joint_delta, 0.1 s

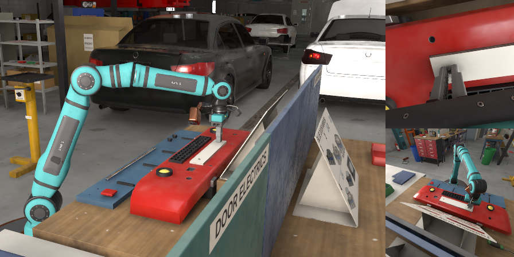R joints -34 17 83 0 80 -155, 698 427 85, 0 0 -100, 15 -99 0, 8. Camera 1330 -1112 619, -43 86 -28, 89 45 2

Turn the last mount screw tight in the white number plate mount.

R500501500500500520492
